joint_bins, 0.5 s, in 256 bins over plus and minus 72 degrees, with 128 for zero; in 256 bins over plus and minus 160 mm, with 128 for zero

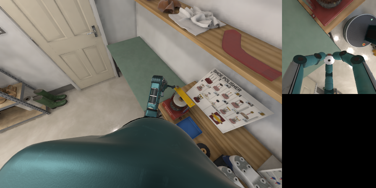R joints -3 20 99 -19 -84 -154, 538 -11 243, -1 0 -100, -89 45 0, 21, tips 0 -18 152, 17 10 152, -16 9 152. Torso joints 830. Camera 95 19 929, 49 14 -86, 27 -96 0

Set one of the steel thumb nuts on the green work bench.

110 126 98 129 160 133 10 128 128 128 128 128 128 127 127 128 128
